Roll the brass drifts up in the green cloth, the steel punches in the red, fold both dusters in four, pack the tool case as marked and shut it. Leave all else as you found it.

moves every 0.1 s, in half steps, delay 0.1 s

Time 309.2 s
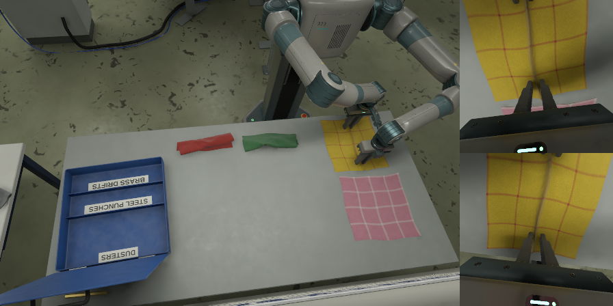C563 R655795433500600500401500488020e586688403 L661795385500600500599500512020e731708429

hold
R498504503500500500496 L499504502500500500496
hold
R499504502500500500497 L498506503500500500497
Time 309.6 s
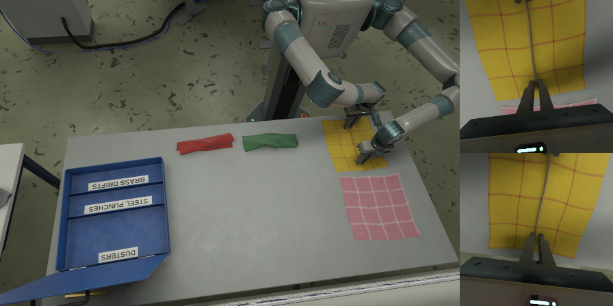C563 R655795433500600500401500488012e586688403 L661795385500600500599500512012e731708429

hold
L498506503500500500497
hold
L499504502500500500506
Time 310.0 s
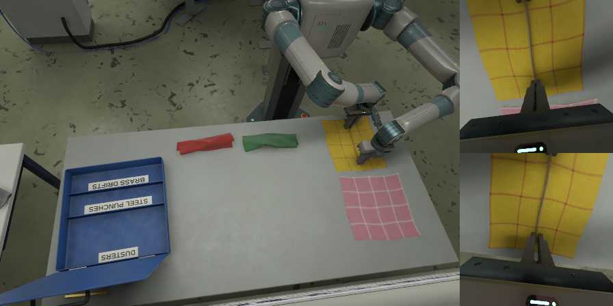C563 R655795433500600500401500488008e587688403 L661795385500600500599500512003e731708429

hold
R497502501500500500497 L499506502500500500497
hold
R497504501500500500505 L499506502500500500505
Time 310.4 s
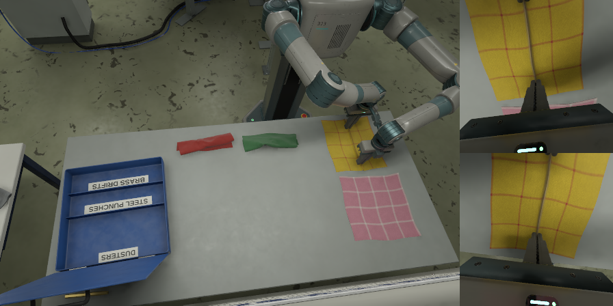C563 R655795433500600500401500488002e586688403 L661795385500600500599500512002e731708429

hold
R496504503500500500495 L498506503500500500495
hold
hold
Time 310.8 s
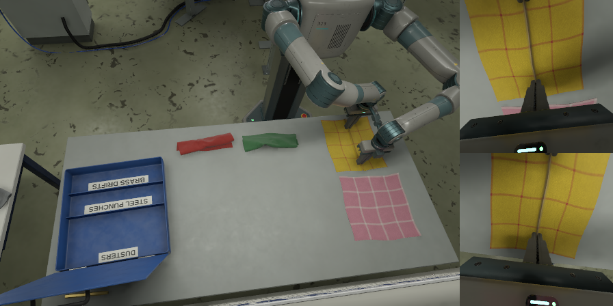C563 R655795433500600500401500488002e586688403 L661795385500600500599500512002e731708429

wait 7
R497498501 L499498502
R497488501 L499488502
R499476502 L499476502501500498500
R498462503 L498462503
R498452503 L498450503501498498500
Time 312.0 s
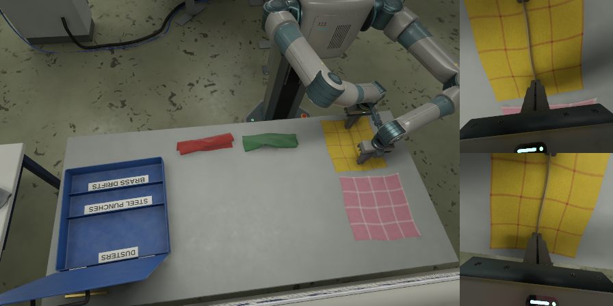C563 R655793433500600500401500488002e586687403 L661794385500600500599500512002e731706429

R498446503 L498444503
R498442503 L499442502
R499440502 L499438502
R499436502e487458502 L499436502
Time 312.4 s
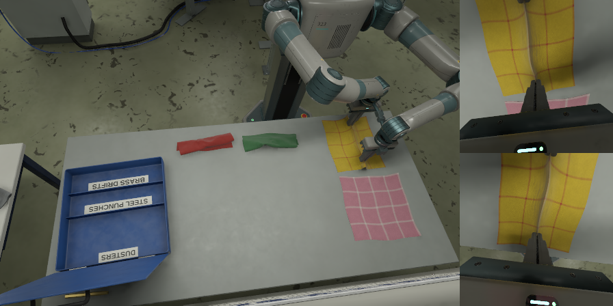C563 R655785433500600500401500488002e584681403 L661786385500600500599500513002e732702429

R497436501e485456503 L499436502
R496436503 L497436501
R496436503 L497436501
R498436503 L496434503e497464498
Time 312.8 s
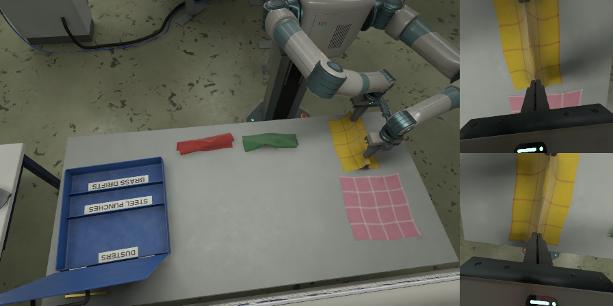C563 R655776433500600500401500488002e583675404 L661776385500600500599500513002e732697429

R499434502 L497434501e497460501
R499436502 L498434503
R497438501 L498438503
R497444501 L496444503
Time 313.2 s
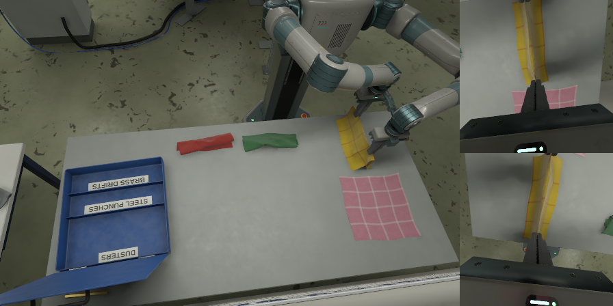C563 R655767433500600500401500488002e581669405 L661767385500600500599500513002e732691430

R497456501 L497456501
R498472503 L497472501
R498486503
hold
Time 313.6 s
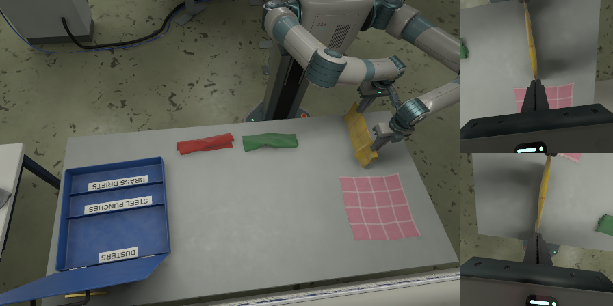C563 R655760433500600500401500488002e580666406 L661760385500600500599500513002e732688430

hold
hold
hold
hold
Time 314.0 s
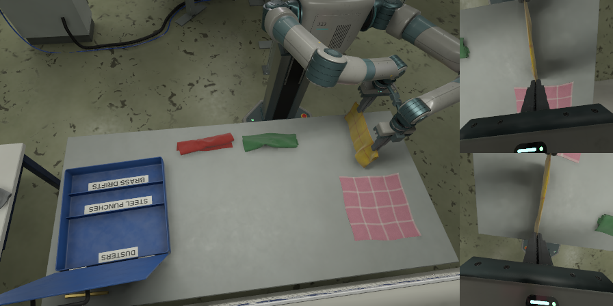C563 R655760433500600500401500488002e580666406 L661760385500600500599500513002e732688430

hold
hold
hold
hold
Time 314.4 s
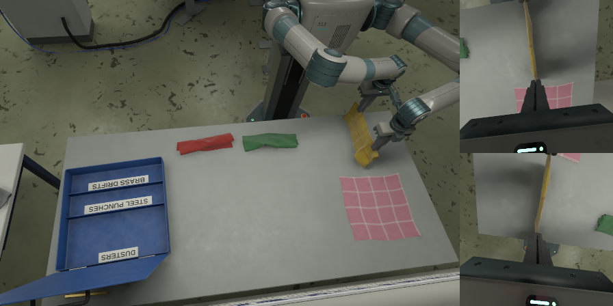C563 R655760433500600500401500488002e580666406 L661760385500600500599500513002e732688430

hold
hold
hold
hold
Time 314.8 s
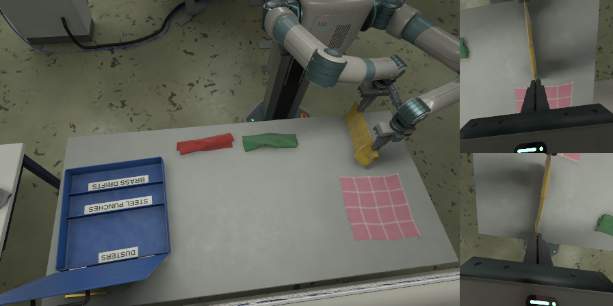C563 R655760433500600500401500488002e580666406 L661760385500600500599500513002e732688430

R496498503 L496498503
R490500501501500498500 L490502501
R479504500502500497500 L479504500501502498500
R467510498501500494500 L466508499500502496500
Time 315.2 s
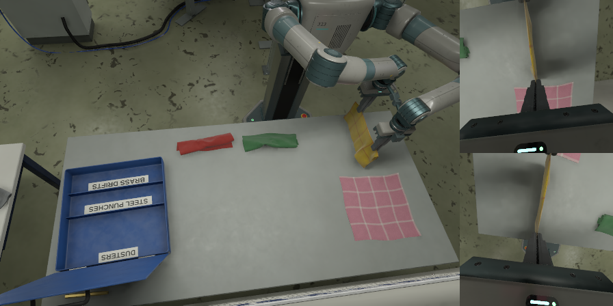C563 R655760433500600500401500488002e578666406 L660760385500600500599500513002e732688429

R455514495501500494500e449506485 L455512498501502494500
R449518497500500491500 L449518497500500491500
R449520497501500489500 L449520497500500491500
R451524498501500489500 L449524497500500488500
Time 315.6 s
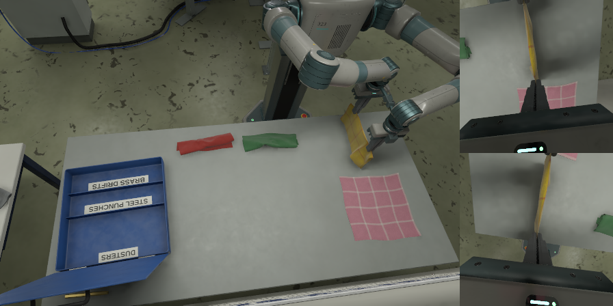C563 R649762432504600501401504488002e570667403 L654762384504600501599496512002e724689425

R452528496502500488500 L451526498500500488500
R452530496502500488500 L452528496501500487500
R452530496502500488500 L454530497501500487500
R454530497502500488500 L454530497501500487500
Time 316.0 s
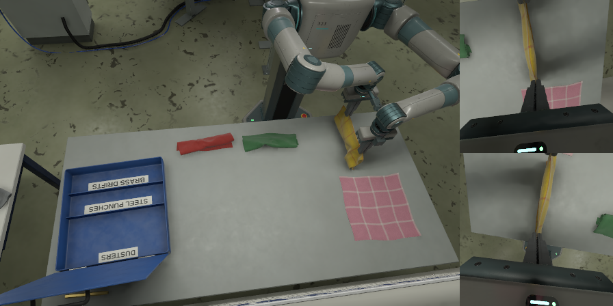C563 R642767431510599502401510488002e560671401 L647766384510600502599490512002e715690420

R455530498501500487500 L456530496501500487500
R457530499501500487500 L458530497501500487500e428508473
R459532500501500487500 L458532497501500487500
R460532498502500488500 L460532498500500488500
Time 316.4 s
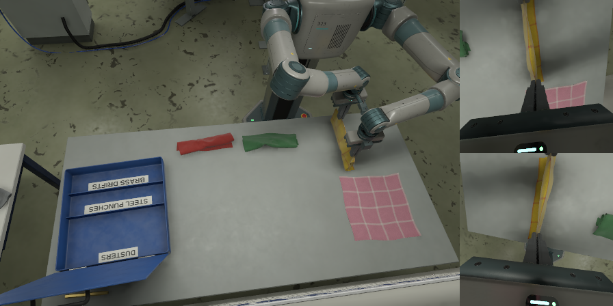C563 R635771431517599502402517488002e549676400 L641771383517599502598483512002e704691416

R460532498502500488500 L458532497501500489500
R460532498501500489500 L460532498501500489500
R461534496501500489500 L460532498502500488500
R460534498501500489500e431538505 L461530496501500487500
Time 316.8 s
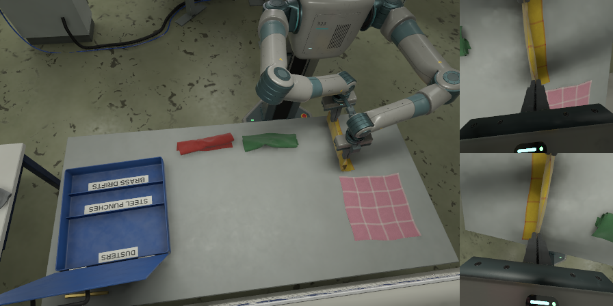C563 R629776430523597503403523488002e539682400 L634777382523597503597477512002e694694413

R460532498501500487500e426540509 L461530496500502488500
R463528497e429536508 L464528498500502488500
R466526499501500489500e439532512 L466526499500500491500
R470524500500500491500e441530511 L470524500500500491500
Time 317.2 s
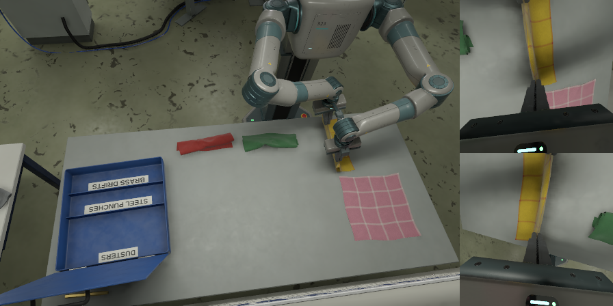C563 R623782429529596504405529488002e528688401 L629781382529596504595471511002e684697412

R473524499500500491500 L473522499500500491500
R473522499500500491500 L473522499500500491500
R473522499500502491500 L473520499500500491500
R473522499500500491500 L470520500500500491500
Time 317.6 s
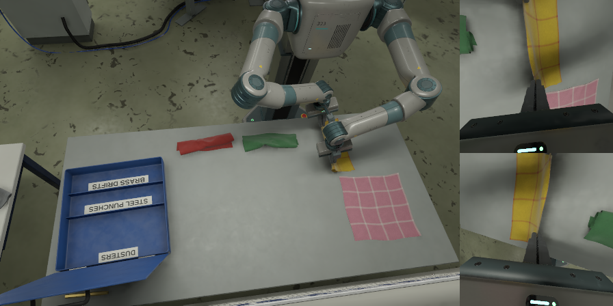C563 R619785429533594504407534488002e520692403 L624785381533594504594467511002e676700411

R470522500502500492500 L470520500499500493500
R473522499502500492500 L473522499499500493500
R473520499502500492500 L473522499499500493500
R473522499500500491500 L475522500500500491500
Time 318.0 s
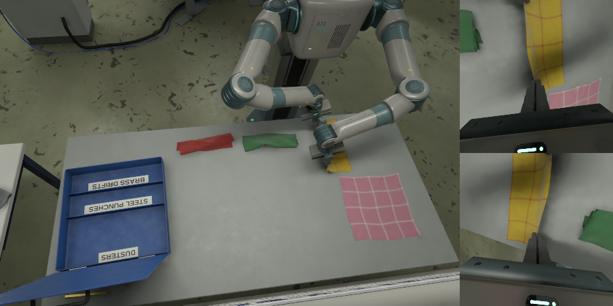C563 R614789428538593505408538489002e512696406 L620789381537593505592463511002e668703411

R473520499 L473520499500500491500
R477518501499500493500 L478516499
R483514502 L482512499500500496500
R492508502
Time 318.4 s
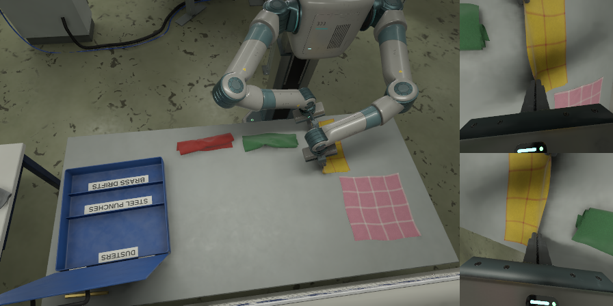C563 R610792428541591505410542489002e505700409 L615792380541591505590459511002e661706412

hold
hold
hold
hold
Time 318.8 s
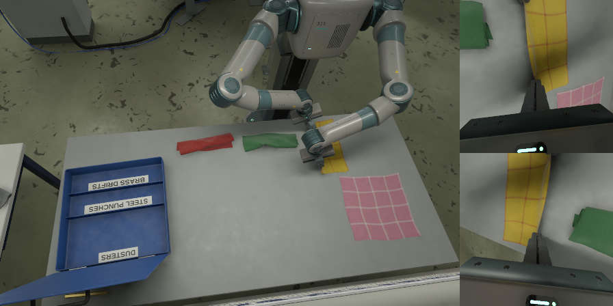C563 R609793428542591505410542489002e504700409 L615793380541591505590458511002e660706412

hold
L503500504
R505498503
L505500503
L503498502501500498500
hold
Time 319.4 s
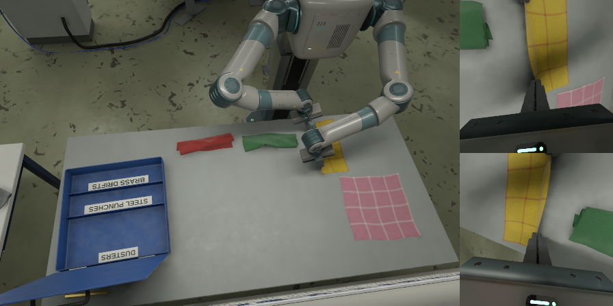C563 R610793428542591505410542489002e504701409 L615793380541591505590458511002e660706412

R501500503
hold
L503498504
R501498503500500500510 L503496504500500500510
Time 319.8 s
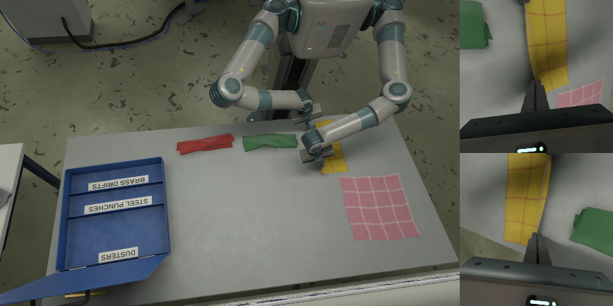C563 R609793428542591505410542489002e504701409 L615793380542590506590457511002e660706412

R501494503 L501494503
R499490502500500500516 L497490501499500502519
R495486502 L493486501
R488480500500500500505e487476507 L488480500499500502505e495498502
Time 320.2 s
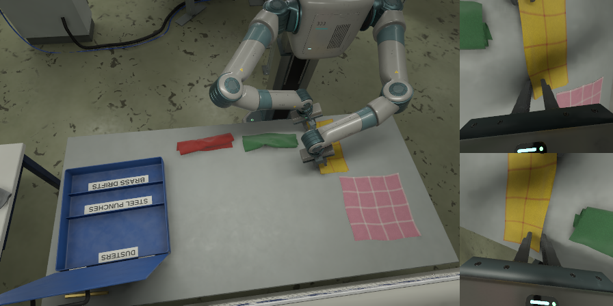C563 R609792428542591505410542489026e504700409 L614792380542591506590458511026e660706412

R481472501501500503500e484466507 L483472502499500502500e486484501
R478460499499500506503e490452506 L479458500499500506503e494474499
R478444499498500512500e503434502 L478442499498500512500e508460498
R479434497496498519500 L484432500496498519500
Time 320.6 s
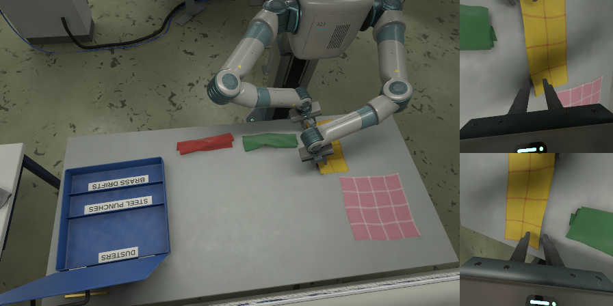C563 R606788427541591505410541489034e502694410 L612788380540591505591459511034e659702412

R484430496495492522500 L494432506496492523500
R488438493495482522500 L511438513495482522500
R491452491491472520500 L529450518495472520500
R492464489490464517503 L540462522494462519503
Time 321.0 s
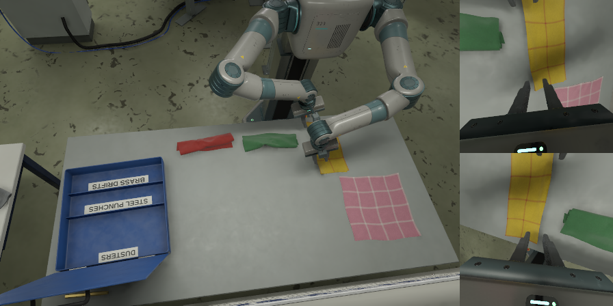C563 R604778426531595504406531484034e507681409 L611778380530595504594470516034e669697411

R495470488489460516500 L545468525494458519500
R496472486488458514500 L549472527495456518500
R497472485488456514500e539450496 L551472528495456518500e599488512
R497474485488456514504e536452497 L553474528495454518500
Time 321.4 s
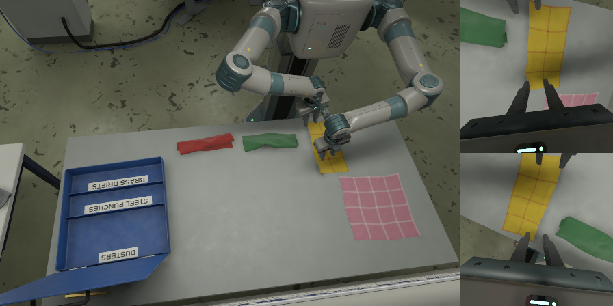C563 R602774424522597504410522463034e512674409 L617774383519598506591480537037e684695412

R495474484487456516500e539456496 L553474528495454518500
R497474485489456516500 L553474528495454518503
R498474483489456516500 L552472527495456518500
R501476482489456515500 L552472527495456518500
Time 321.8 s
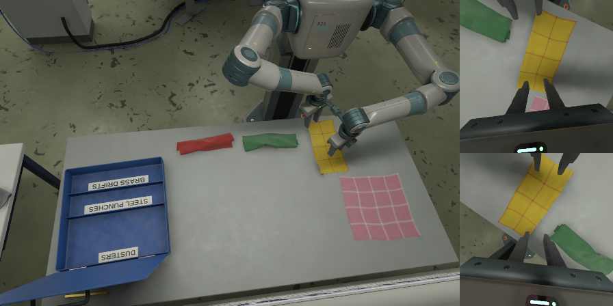C563 R602770421514599502420512442038e517667408 L625770387508599506581490558040e700693415

R501478482488456514500 L549474527495456518500
R504480481489456512500 L543476529496454516500
R507484479490456506500 L534482530498454512500
R513486477492454502500 L524488532499454511500
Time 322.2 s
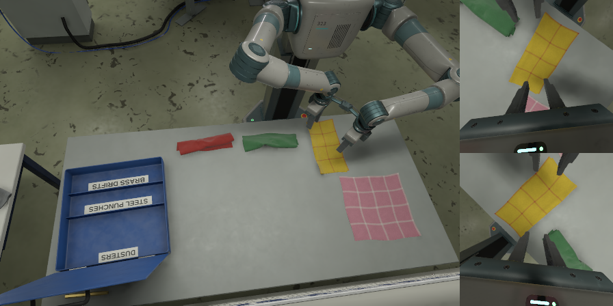C563 R602767418507600499435503424038e522664408 L632766391498600504566498576040e714692420

R516490475495454497500 L515492531500454509500
R522492473496452495500e499508497 L509496533502452508500
R525496472497452494500e497512496 L507498533502452508500e532500516
R528498474498452492500e500514496 L506498535503452506500
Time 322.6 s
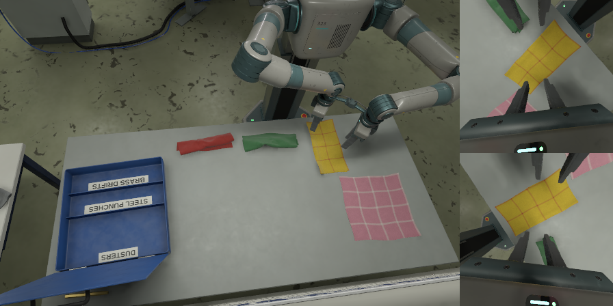C563 R604766414508600498455501411038e522664408 L635765395492600503545501589040e721693423

R528498474498452492500 L506498535503452506500
R528498474498452492500 L504498534503452506500
R526498473498452492500 L503498536502452508500
R526498473496454491500 L504498534502454508500
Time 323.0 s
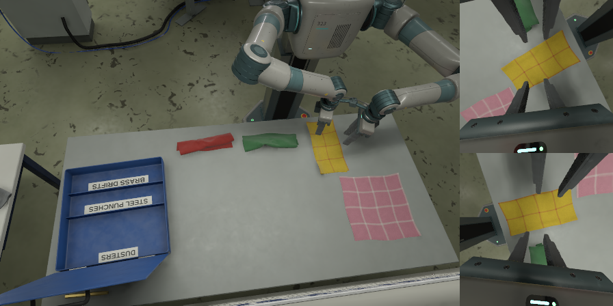C563 R609766410512599499479502402038e522667407 L636765400488599501521501598040e725693425

R526498473496454491500 L504498534502454508500
R525498475498458492500 L503498531503458506500
R522498480497464494500 L503498527502464505500
R515498485497474496500 L503498520503474504500
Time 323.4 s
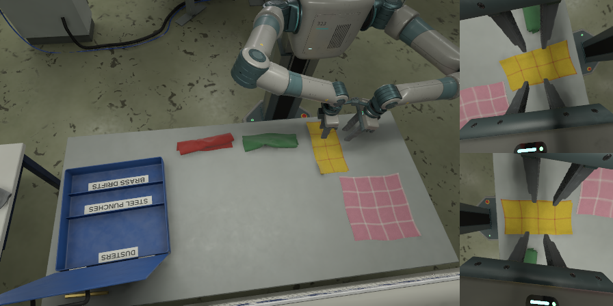C563 R613765405516599501503501400038e522670406 L636765405484599499497500600040e729694427

L502498513501484503500
hold
hold
hold
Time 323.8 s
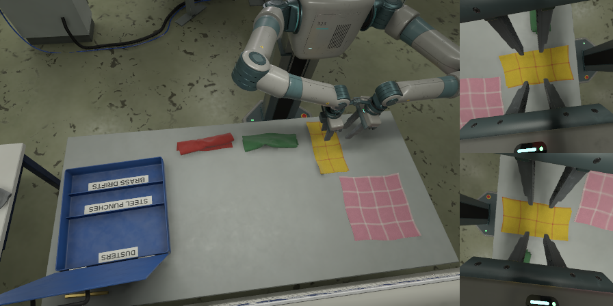C563 R614765404517598502512500401038e522671406 L637765407483598498488500599040e730694428

hold
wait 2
R503516504500498500503 L498516503
R504534505e517520491 L498534503501498498500
R506560506501496503500e522532485 L497560505499498497500
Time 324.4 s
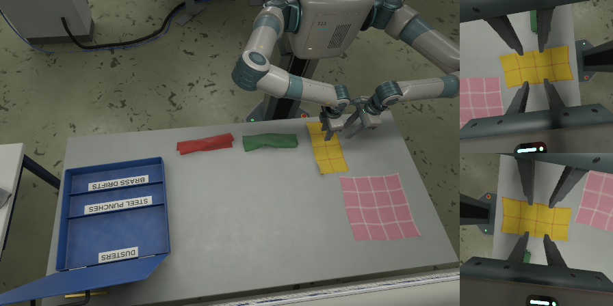C563 R614766404517598502512500401041e523672405 L637766407483598498488500599040e730695428

R509578505500496504500e531544481 L497580505500496496503
R509592505500496504500e539556479 L497592505500496496500
R508596507498496503503e537562479 L496598507500494496500
R508590507498496503500e533558482 L496590507
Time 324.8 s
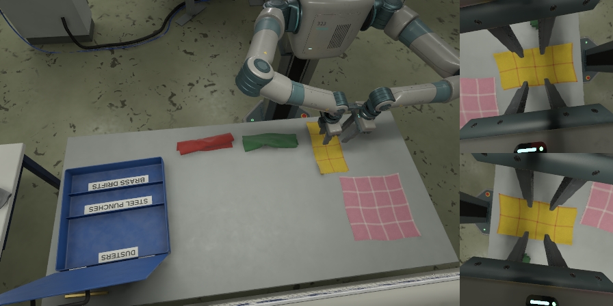C563 R616778404515599503514501401044e528679402 L636778407485599498486499599043e728702427

R506580506498496503500e527552485 L496580507499496497500
R504564505499496502500e522544489 L497564505
R503550504 L498548503
R501534503 L499534502
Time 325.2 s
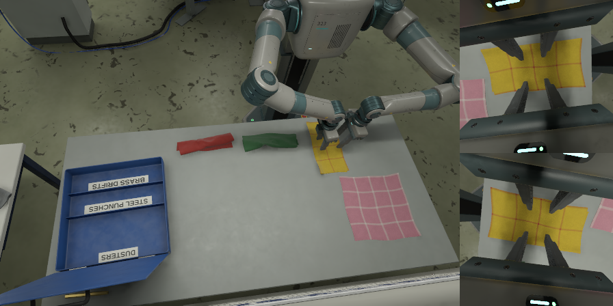C563 R617790405514599503516500401044e532686400 L636790408486599498484500599043e727709426

R498524503 L499522502
L501514503
R499506502 L501506503
L501502503
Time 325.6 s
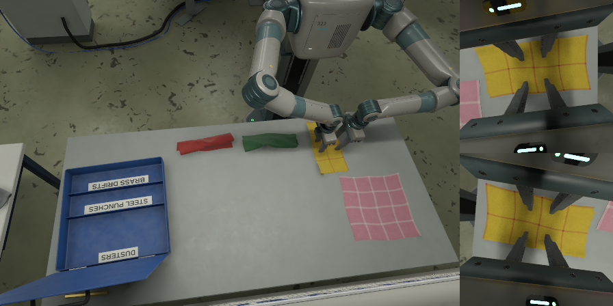C563 R616794405514599503517500401044e532688400 L636794408486599498484500599043e726711427

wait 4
R501502503 L499502502
R501504503 L499506502
L499508502
hold
hold
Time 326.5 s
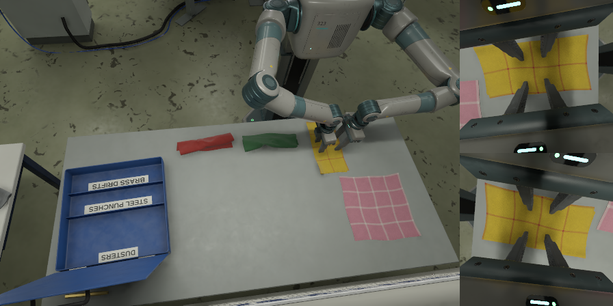C563 R617794405514599502517500401044e532688400 L636794408486599498484500599043e726711427

R501506503500500500494 L499506502500500500495
hold
R501504503
L499504502
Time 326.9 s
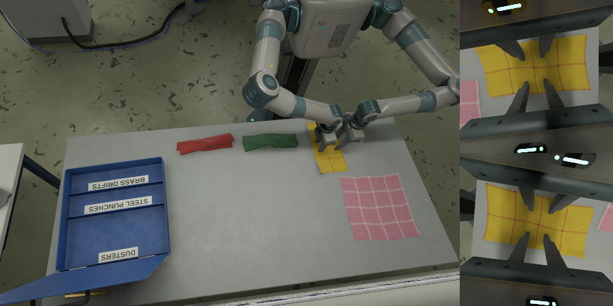C563 R617794405514599502517500401038e532688400 L636794408486599498484500599039e726711426

R499504502501500498494 L499504502500500500494
hold
R499504502500500500494 L499506502500500500494
hold
